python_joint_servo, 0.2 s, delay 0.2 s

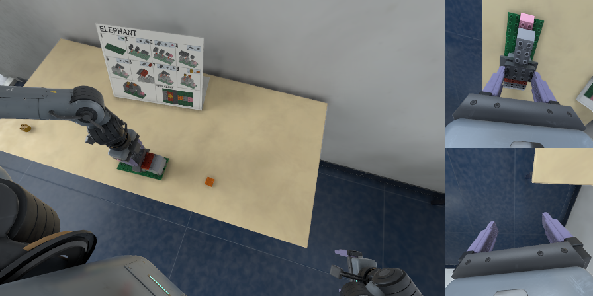R joints -15 5 7 122 21 -109 32, 329 -330 110, 0 0 -100, 84 54 0, 94. L joints 73 96 -112 129 -57 -22 49, 219 431 126, 0 0 -100, 92 40 0, 57. Torso joints 489. Base. Camera 205 34 836, 29 22 -93, 60 -80 0
right.servo_j([-0.259, 0.082, 0.123, 2.130, 0.360, -1.901, 0.559])
right.gripper.move(0.094)
left.servo_j([1.272, 1.677, -1.953, 2.251, -0.988, -0.381, 0.858])
left.gripper.move(0.057)
torso.move(0.489)
base.move(0.000, 0.000, 0.000)

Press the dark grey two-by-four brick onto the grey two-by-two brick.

left.servo_j([1.264, 1.677, -1.959, 2.246, -0.973, -0.385, 0.840])
left.gripper.move(0.047)
